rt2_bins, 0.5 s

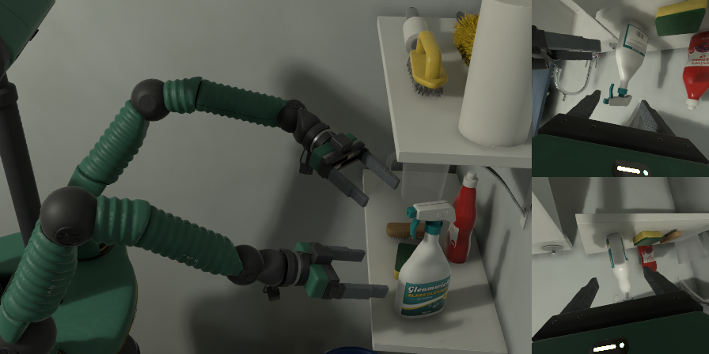R 696 -73 1020, 91 28 -31, -29 96 0, 96. L 721 53 1127, 65 -72 -26, 74 67 0, 84. Camera 510 -1006 1852, -1 84 -55, 100 1 0

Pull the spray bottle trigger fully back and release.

1 128 128 128 128 128 128 33 128 128 128 128 128 128 61
